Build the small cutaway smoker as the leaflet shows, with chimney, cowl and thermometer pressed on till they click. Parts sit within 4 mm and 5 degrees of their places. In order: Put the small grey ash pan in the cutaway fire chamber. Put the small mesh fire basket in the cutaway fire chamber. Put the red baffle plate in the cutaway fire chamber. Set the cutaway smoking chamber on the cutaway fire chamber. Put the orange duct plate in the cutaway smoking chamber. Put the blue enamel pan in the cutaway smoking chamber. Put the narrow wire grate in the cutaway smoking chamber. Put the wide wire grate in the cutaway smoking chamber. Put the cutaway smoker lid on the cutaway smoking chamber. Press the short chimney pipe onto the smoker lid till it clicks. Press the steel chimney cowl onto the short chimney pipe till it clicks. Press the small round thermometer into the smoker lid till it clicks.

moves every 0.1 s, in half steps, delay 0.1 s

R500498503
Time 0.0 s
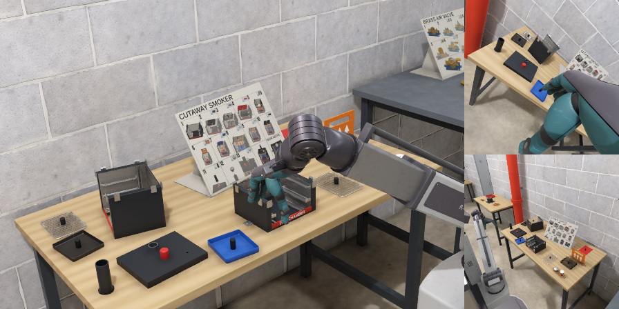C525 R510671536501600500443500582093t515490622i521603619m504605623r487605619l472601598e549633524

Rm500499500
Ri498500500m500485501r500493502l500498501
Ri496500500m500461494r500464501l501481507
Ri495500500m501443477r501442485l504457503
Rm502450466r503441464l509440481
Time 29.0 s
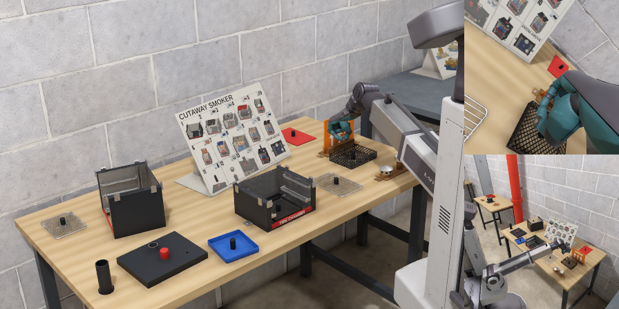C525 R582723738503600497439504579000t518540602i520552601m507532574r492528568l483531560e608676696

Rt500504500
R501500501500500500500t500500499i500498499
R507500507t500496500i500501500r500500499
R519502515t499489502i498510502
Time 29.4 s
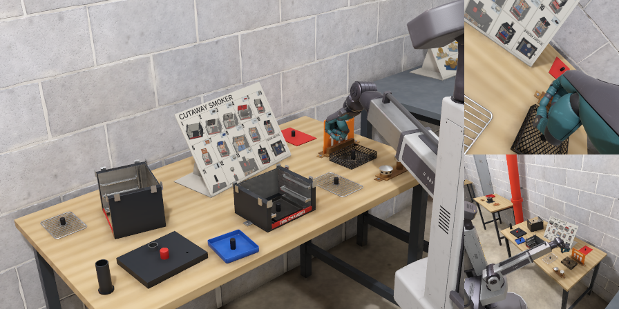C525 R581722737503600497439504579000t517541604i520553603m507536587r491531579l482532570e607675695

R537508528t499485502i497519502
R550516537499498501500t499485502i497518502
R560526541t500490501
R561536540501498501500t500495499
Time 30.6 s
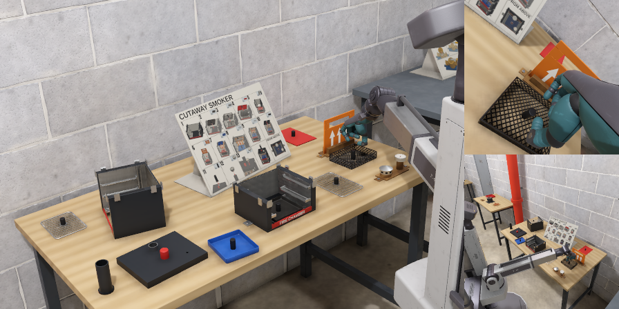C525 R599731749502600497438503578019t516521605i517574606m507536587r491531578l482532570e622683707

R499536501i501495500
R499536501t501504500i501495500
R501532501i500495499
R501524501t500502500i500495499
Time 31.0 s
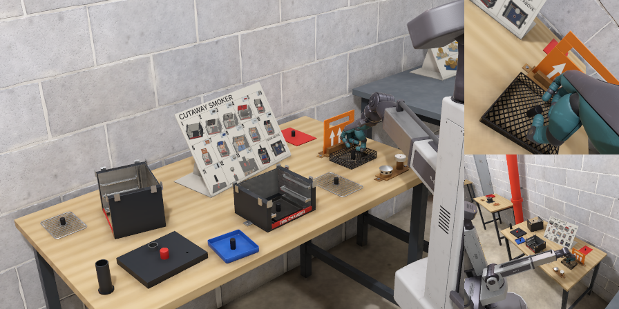C525 R599738749502600497438503578011t517526604i518568606m507536587r491531578l482532570e622689707

R501514501t500502500i501495499
Rt500503499i501495499
Rt500504499i501495499
Rt500504500i500495499
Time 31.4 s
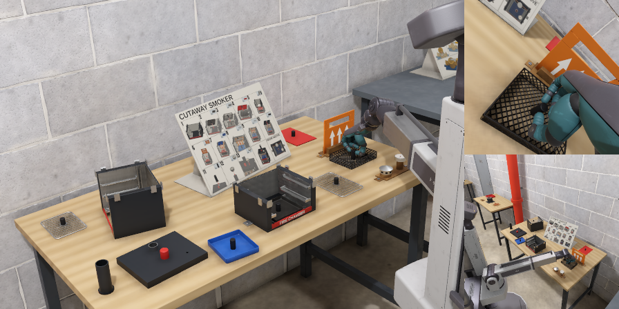C525 R599741749502600497438503578005t517529604i519562604m507536587r491531578l482532570e622692707

Rt500503500i500501500
Rt500500499i500499499
Rt501503498i501495497m500499497r500499496l501499498
R500500500t501506497i502491496m500498496l501499496
Rm500498496r500499496l502499496
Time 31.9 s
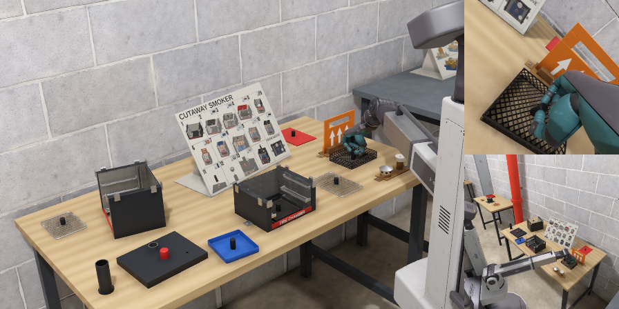C525 R599741749502600497438503578000t518533603i519559604m507536585r491531577l482532569e622692707

Rt500507497i501491495m500498496r500499496l502500496
Ri501491495m500498496r500499496l502500496
Rm500499496r500499496l501499496
Rm500499496r500499496l500499496
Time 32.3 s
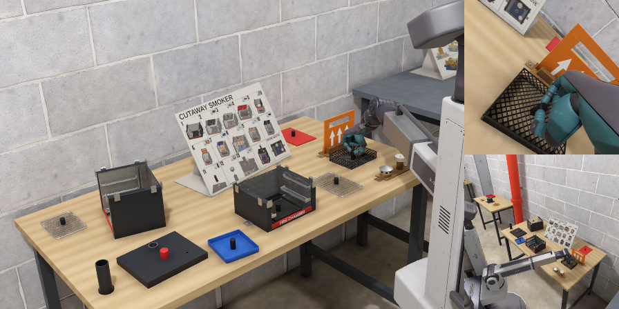C525 R598741749502600497438503578000t518534604i519559604m507533580r492530573l484531563e622692706

Rm500499496r500499496l500499496
R501498501m500499496r500499496
R500486500m500499496r500499496l500500498
R497468497m500499496r500500496
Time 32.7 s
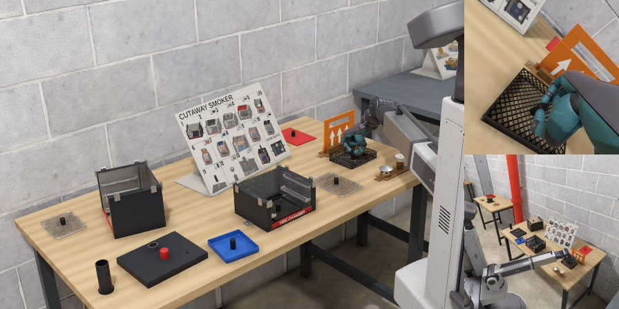C525 R599741749502600497438504578000t518534604i519559604m507532575r492528568l483530558e622692706

R483448489
R465434482m500500497r500500497l501501499
R442436469
R424444455499500499500
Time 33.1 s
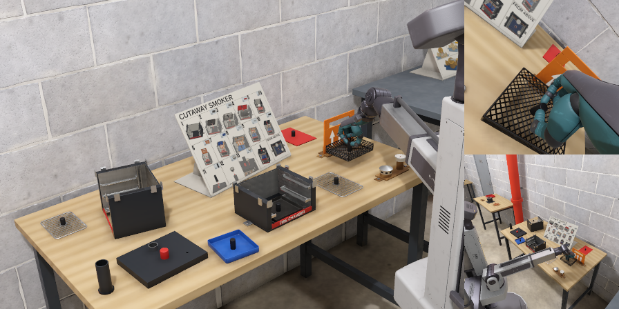C525 R593730746502600497438503578000t518534604i519559604m507532571r492528565l483531556e619684705

R417450448
R418450444
R421450444
R422450440
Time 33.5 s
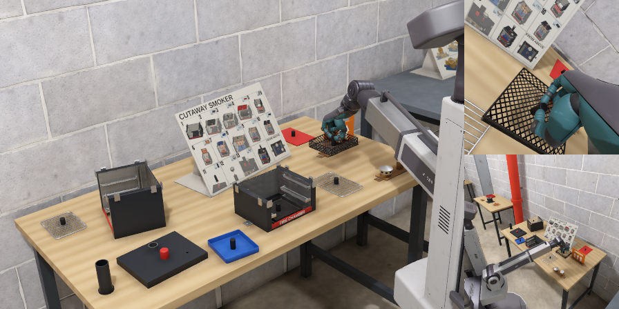C525 R576719735503600497438504578000t518534604i519559604m507532571r492528565l484531556e605674696

R426452438
R428454434
R429456430
R430464428
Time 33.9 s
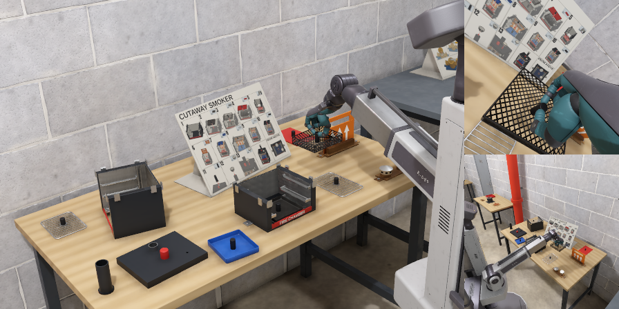C525 R561710722503600497438504578000t518534604i519559604m507532571r492528565l484531556e592666684

R432470424497502500500
R434478421
R437484415
R439490412
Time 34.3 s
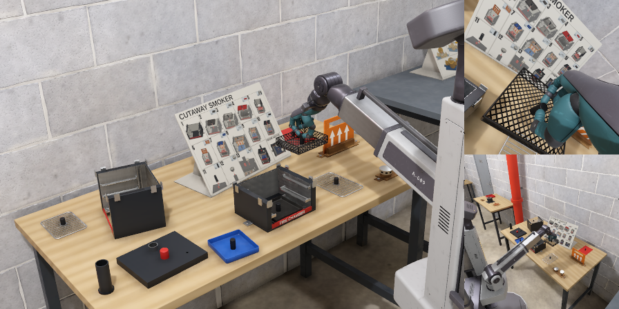C525 R546704705504600496439505579000t518534604i519559604m507532571r492528565l484531556e579661670

R445498409
R448504409
R452504404
R455504401
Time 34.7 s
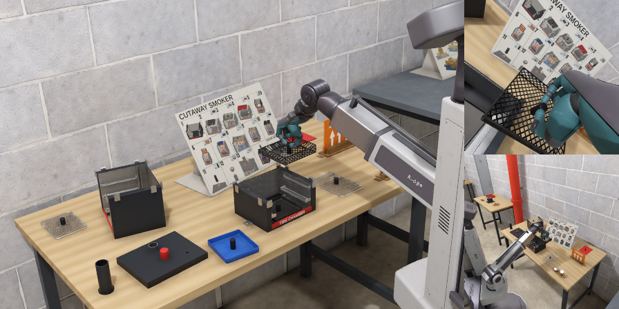C525 R534704686504600496439505579000t518534604i519559604m507532571r492528565l484531556e570661653

R460504401497500500500
R466508404
R474524413
R481542431
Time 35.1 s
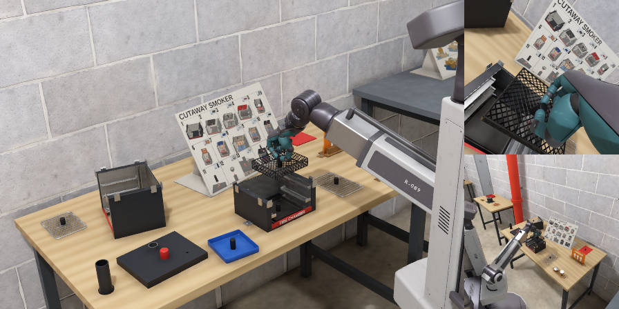C525 R526706665504600496439506579000t518534604i519559604m507532571r492528565l484531556e563662636

R491550462
R498546490
R501528501
hold
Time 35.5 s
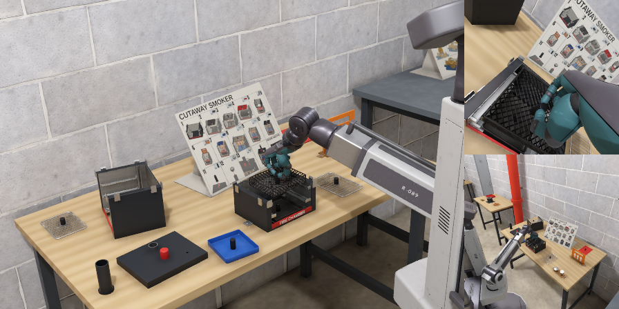C525 R524716658504600496439506579000t518534604i519559604m507532571r492528565l484531556e562670627

hold
hold
hold
hold
R502498504
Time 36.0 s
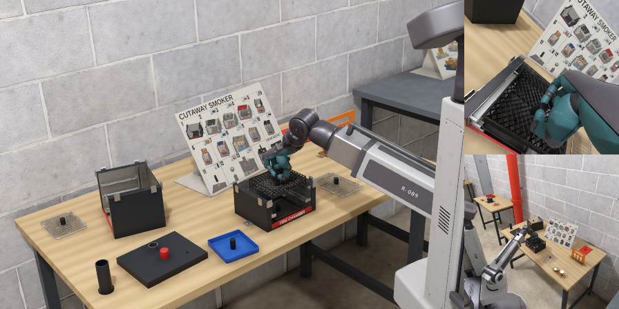C525 R524716658504600495439506579000t518534604i519559604m507532571r492528565l484531556e562671627

Rt500507495i501491495m500501499r500501498l500500501
hold
hold
R500502503499502499500
R500506503498504496500
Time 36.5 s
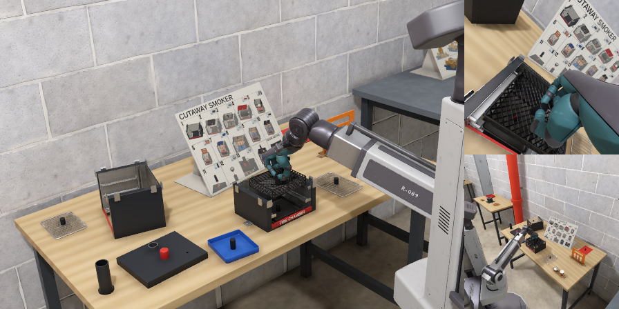C525 R524716658504600495439506579000t518534604i519560604m507532570r492529564l483531556e562671627

R500510503501504493500
R501512501505502491500
R500512500504500493500
R499512499
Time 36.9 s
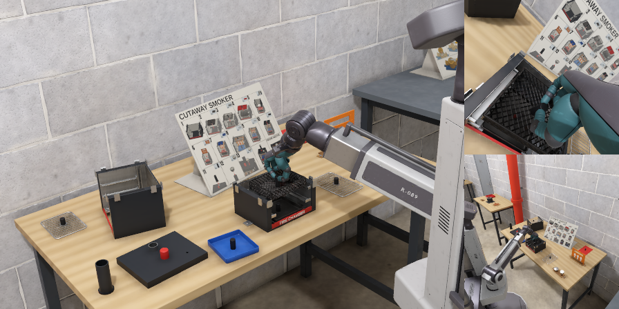C525 R524718658508600496441508580000t518534604i519560604m507532570r492529564l483531556e559673627

R497512500
R499514499
R503514503497500506500
R506512505493500510500
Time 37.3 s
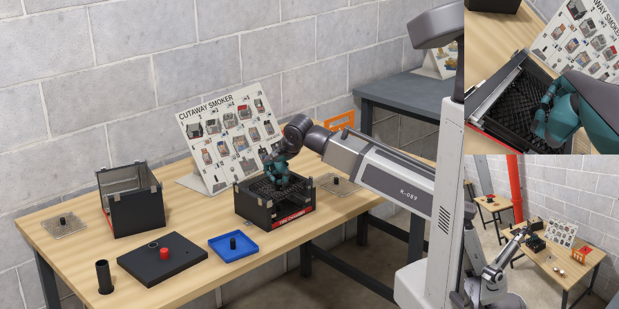C525 R523721658510599497441508580000t518534604i519560604m507532570r492529564l483531556e558675626

R506508505
R502502504497500503500
hold
hold
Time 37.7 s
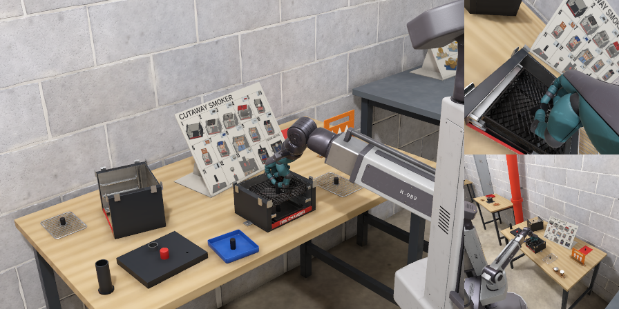C525 R524723658505600494440508580000t517534604i519560604m507533570r492529564l483531556e561677628

R501506501
R501514501
R501522501504500504500
R501524501509500508500
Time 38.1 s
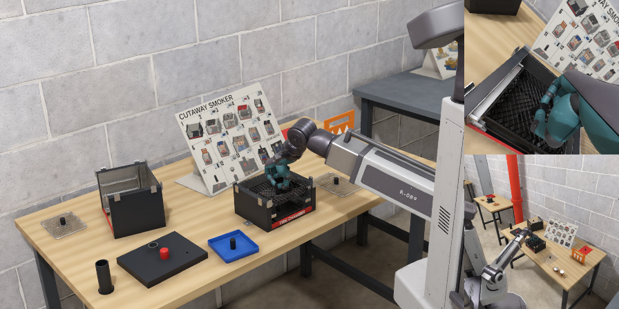C525 R524724658505600494440508580000t517534604i519560604m507533570r492529564l483531556e561678628

R504520498507500507500
R506516497
R501512501496500496500
R499508504491500492500
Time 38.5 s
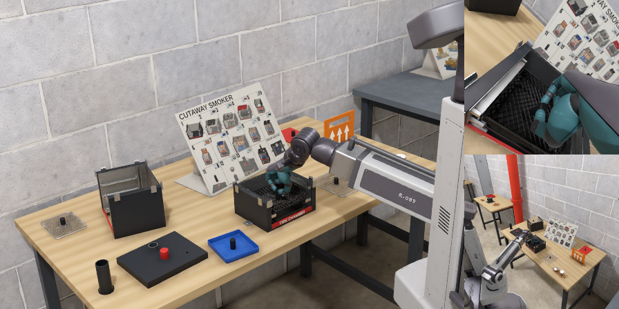C525 R524729658502600498440502580000t517534604i519560605m507533570r492529564l483531556e563683625

R499504507
R502500504497500497500
hold
hold
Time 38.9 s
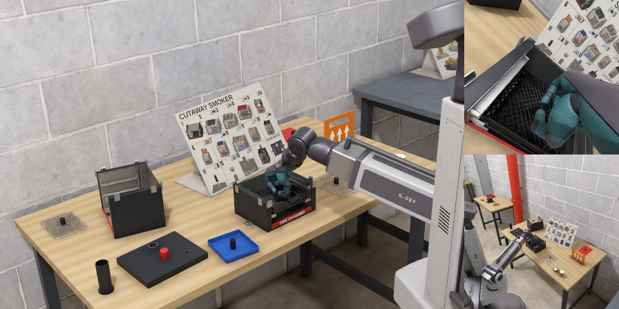C525 R524730658505600494440508580000t517534604i519560604m507533570r492529564l483531556e561683627

R501500501t500505497i501493497
Rt500502499i500498499r500500499
Rt500499500i500501500r500500499l500500499
Rr499500500l500500499
Rt500499500r499500500l500500501
Rt500499500i500501500r501500500l500500501
Rt500496500i499503500r501500500
Rt500493499i499508501m500500504r500500503l500500502
Rt500491500i499510501m500500507r499501507l500500508
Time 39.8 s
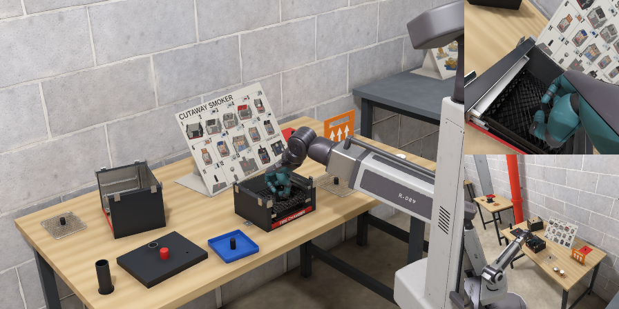C525 R524730658506600494441508580001t517532605i518563605m507533570r493529565l483531556e561683627

Rt499491502i499510500m500501511r499501505l500500510
Rt499495501i499506500m499502511r500501503l500501509
Rm499503509r500501503l500501505
R500498503t500500499r500501503l500502504
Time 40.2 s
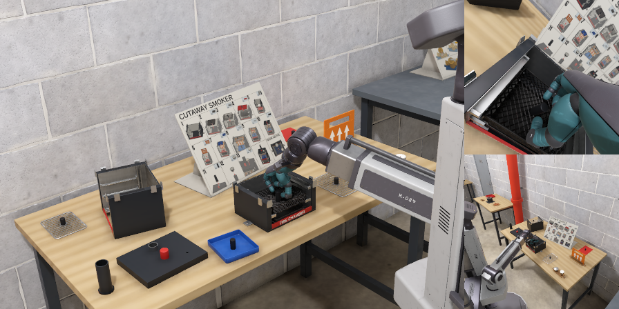C525 R524730658506600494441508580018t517521606i517574606m507533581r492530572l482531565e561683627

R500486503r499501503l500501502
R501470501m500501502r499501503l500501502
R501446501l500500502
R502430504r500500502
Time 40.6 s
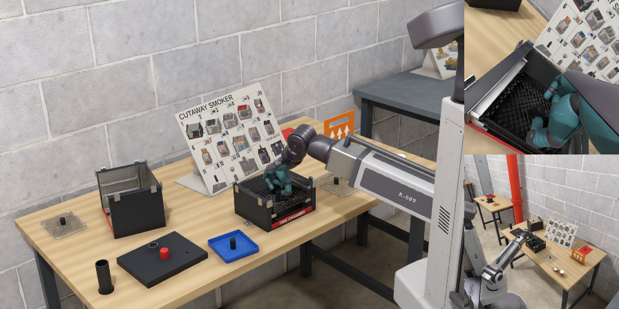C525 R524727658506600494441508580019t517521605i517575606m506535586r491531576l482532568e561680627

R496418516499504501500
R487420532499508501500l501500501
R477434552499514499500
R472456564499518499500
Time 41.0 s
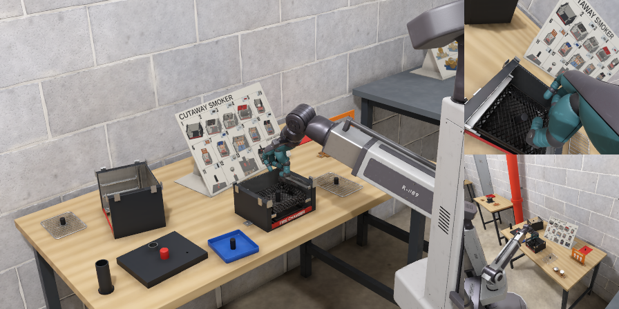C525 R522712661505600493443508582019t517521605i517575606m506536587r491531578l482532570e559667630

R476472559500516500500
R484482545500512500500
R494490524
hold
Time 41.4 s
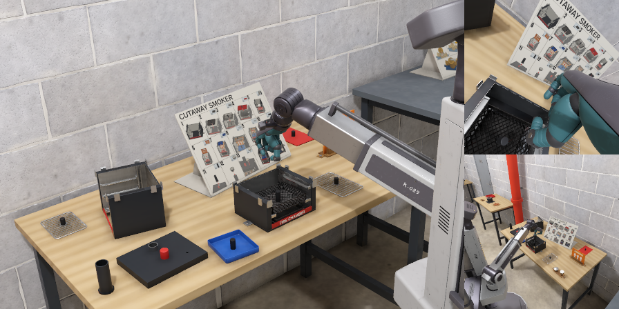C525 R517705672505600492452509587019t517521605i517575606m506536587r491531578l482532570e551660639

R503500503501500501500
hold
hold
hold
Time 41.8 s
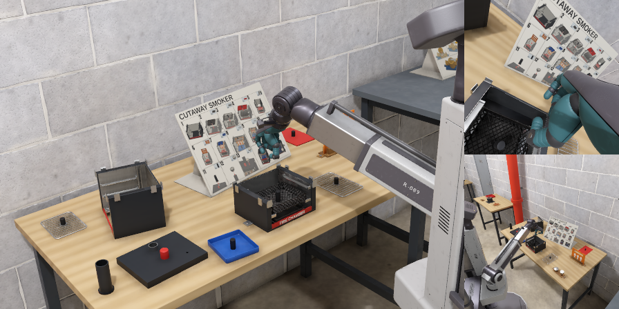C525 R517704673504600493453508588019t517521605i517575606m506536587r491531578l482532570e551660640

B506497498
B515493494
B527487490
B537482486
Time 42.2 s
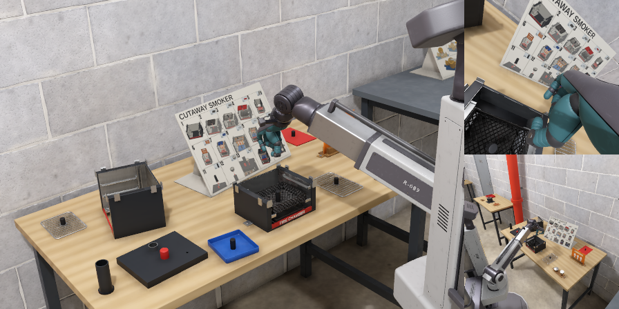C525 R519704678504600493454508588019t517521605i517575606m506536587r491531578l482532570e552660644

B546478483
B552475481
B557472479
B560470478
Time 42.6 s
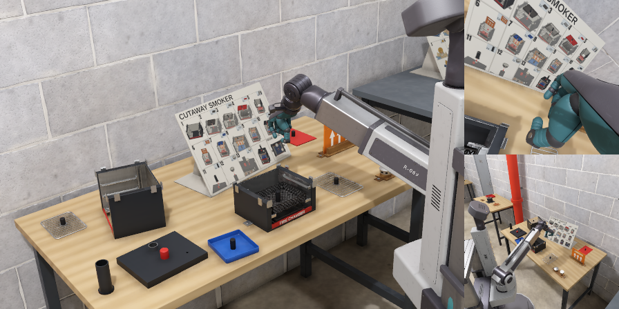C525 R530704706504600493458508590019t517521605i517575606m506536587r491531578l482532570e560660668

B562470477
B560471478
B554474480
B548477482
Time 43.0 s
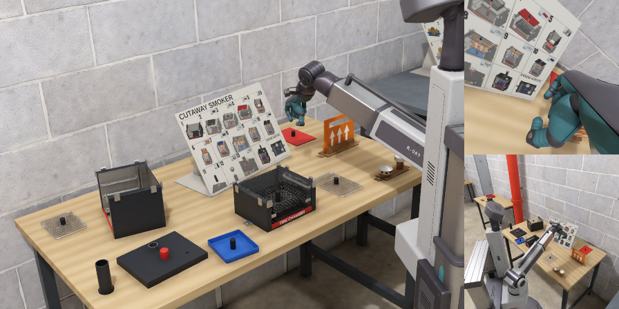C525 R546705741503600492464509593019t517521605i517575606m506536587r491531578l482532570e574660701

B540480485
B531485489
B520490493
hold
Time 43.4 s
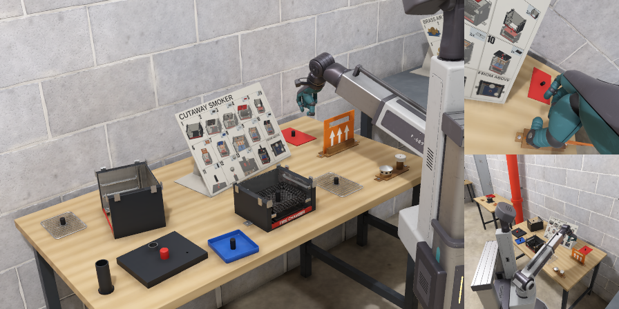C525 R557705762503600492468509594019t517521605i517575606m506536587r491531578l482532570e584660723

hold
hold
hold
hold
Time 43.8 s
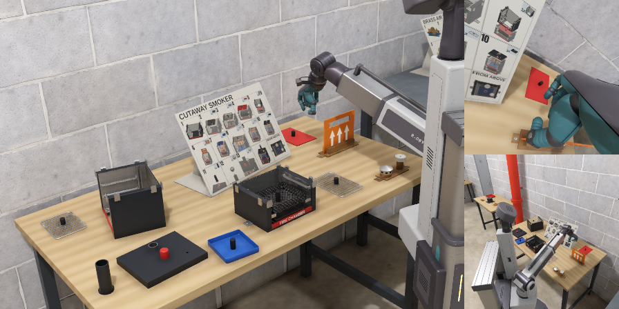C525 R558704763503600492468508594019t517521605i517575606m506536587r491531578l482532570e586660725

R513500512500506500500
R524500527500512500500
R533502549499522501500
R534506569499528501500
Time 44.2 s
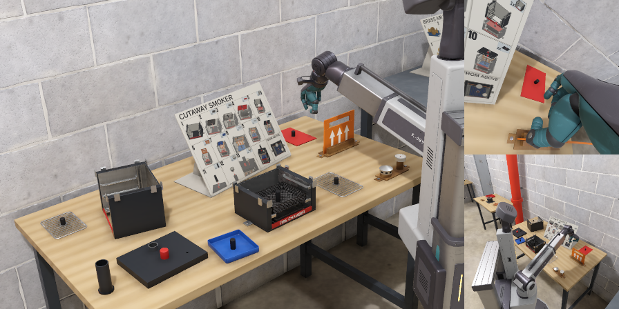C525 R561704766503600492473508596019t517521605i517575606m506536587r491531578l482532570e587660727

R522516591500532500500
R504526599500530500500
R486540601500526500500
R476552594500522500500
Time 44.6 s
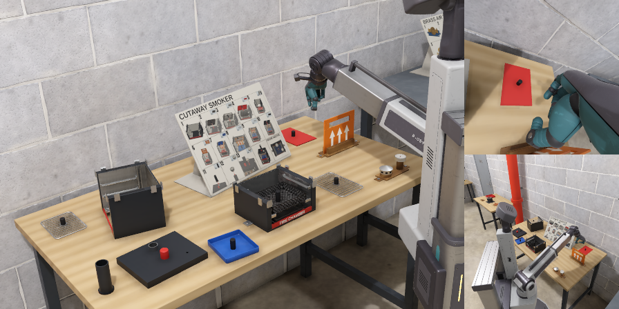C525 R564709785500600491495509599019t517521605i517575606m506536587r491531578l482532570e585662741

R468562585500518500500
R465570577500514500500
R463576567500512500500
R464574560501510501500
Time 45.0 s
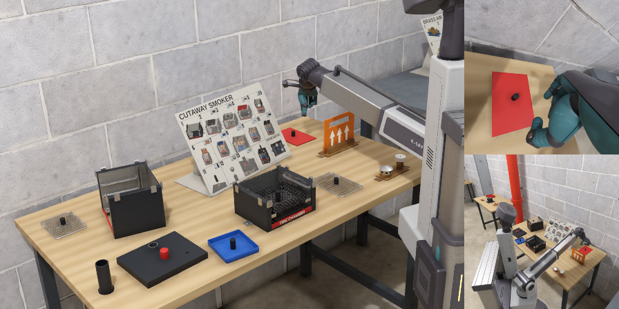C525 R558722802500599489507511599019t517521605i517575606m506536587r491531578l482532570e576672758

R471560547501508501500
R480544533
R489524517
hold
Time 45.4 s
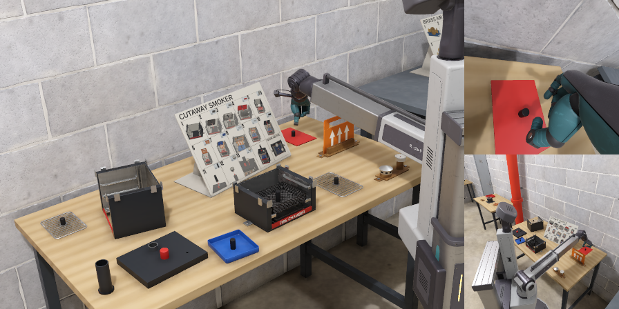C525 R552734810499599490512510599019t517521605i517575606m506536587r491531578l482532570e569683767

hold
hold
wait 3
R500498500
hold
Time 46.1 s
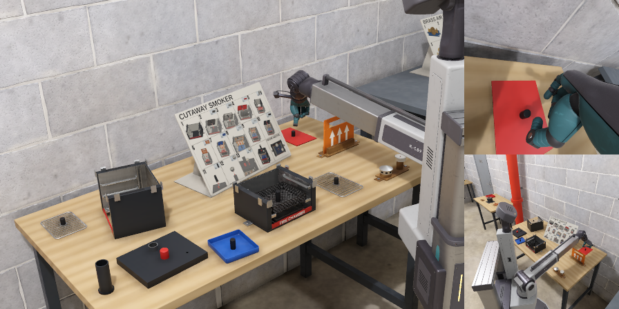C525 R552734810499600490511510599019t517521605i517575606m506536587r491531578l482532570e568684768

hold
R501500501500502500500
R501502501t500502499i500498499
R495512493500502500500t501505499i501494499
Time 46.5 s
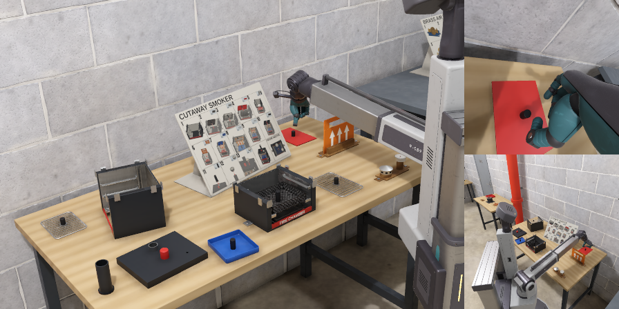C525 R552734810499600490512510599019t517521605i517575606m506536587r491531578l482532570e568684768

R491524486500502500500
R491534489t501504500i501495500
R496538496500502500500i500495500
R500534500t500502500i500496500
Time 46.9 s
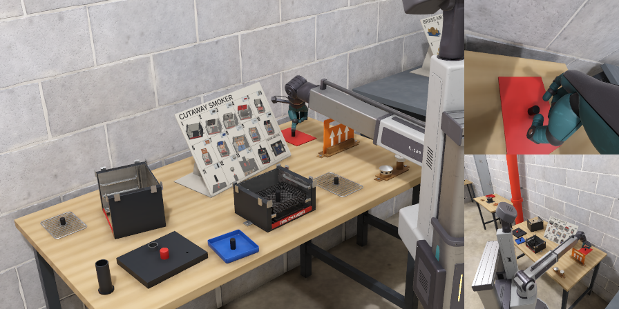C525 R550740808499600490513510599011t518526604i518569605m506536587r491531578l482532570e566687766

R503528500t500502500i501495500
R503514500t500503500i501495499
R501506501t500503500i501495499
Rt500503500i501495499
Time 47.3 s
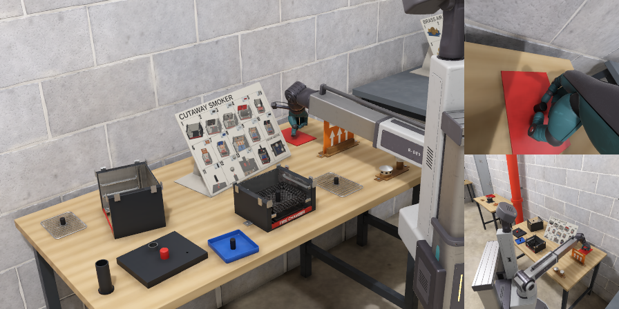C525 R550744808499600490514510599005t518530604i519563605m506536587r491531578l482532570e566693766

Rt500503500i499500500
Rt500503500
Rt500504500
Rt500503498i501494497m500500499r500500499
Rt501512493i503485491m500499496r500499496l501500498
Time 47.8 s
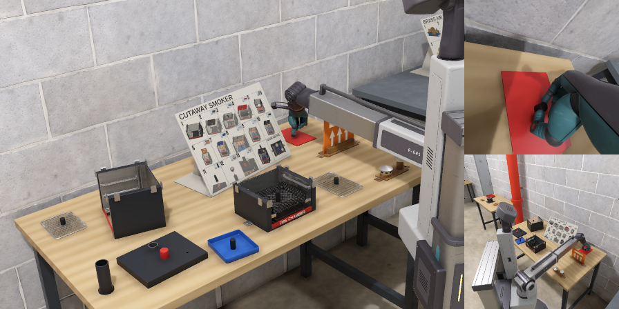C525 R550745808499600490514510599000t518534605i518562605m506536587r491531578l482532570e566693766

Rt503520487i505479484m500498496l501499496
Rt503522485i504478483m500498496r500499496l502499496
Rt503524484m501498496r500499496l502499496
Rt503520488i504481487m501498496r500499496l502500496
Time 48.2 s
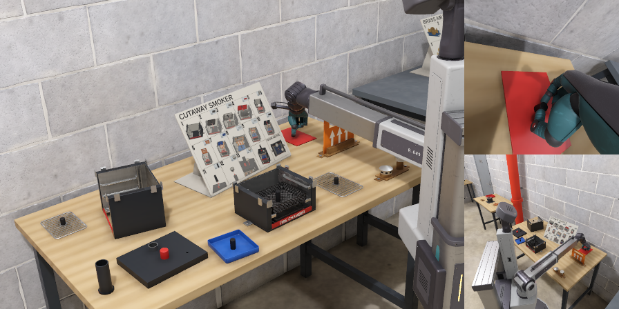C525 R550745808499600490514510599000t517535604i519559603m506534582r491530575l483531566e566693766

Rt502515491i503485491m500499496r500499496l501499496
Rt502513492i503486492m500499496r500499496l501499496
Ri503486491m500499496r500499496l500499496
Rt502514491m500499496r500499496l500500498
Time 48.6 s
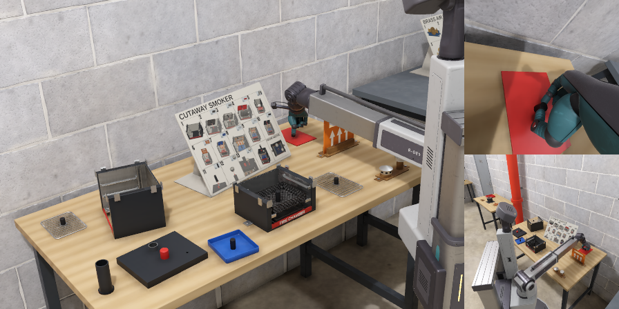C525 R550744808499600490514510599000t518535604i519560604m507532577r492529570l484530560e566693766

Rt502515491i503485490m500499496r500499496l500501499
Rt502515490i503484489m500500496r500500496l500501499
Rt502516490r500500496l500501499
Rm500501498
hold
Rt502514491i502485490m500500498r500500497
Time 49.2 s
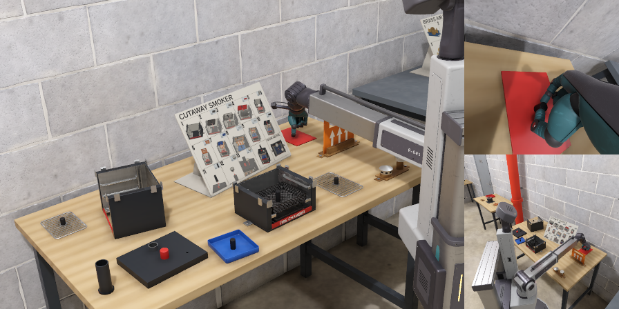C525 R550745808499600490514510599000t518535604i520560604m507532571r492528565l483531557e566693766

Rt501511493i501489493l501500500
Rm500500499
Rt502511493r500501498
Ri503488493l500500501
hold
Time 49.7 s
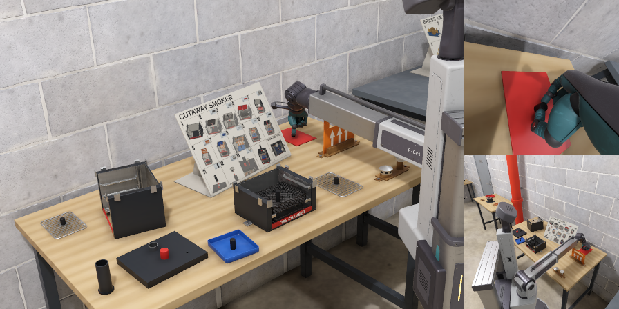C525 R550745808499600490514510599000t518535604i519560604m507532569r492529564l483531556e566693766

Rt502512492i501487492
Rt501511494i495490494
Rt502510494
Rt502512493i503488493l502499506
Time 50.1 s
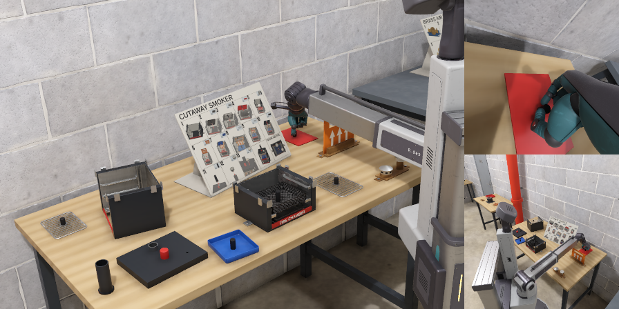C525 R550745808499600490514510599000t519539602i520554601m507532569r492529564l483531556e566693766

Rt501506496i501495496
Rl502499506
Rl501500505
hold
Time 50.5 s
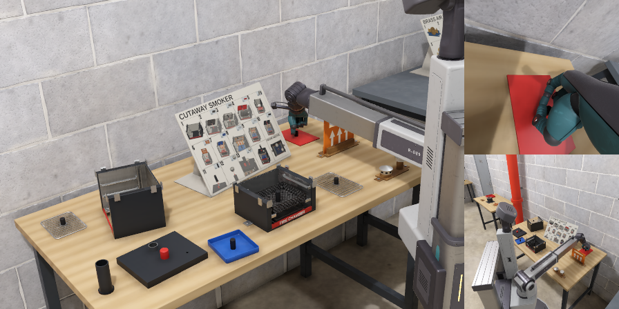C525 R550745808499600490514510599000t519542600i522552600m507532569r493529565l483529560e566693766

hold
hold
Rl502500502
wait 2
R501492501
R501482501
R503466500
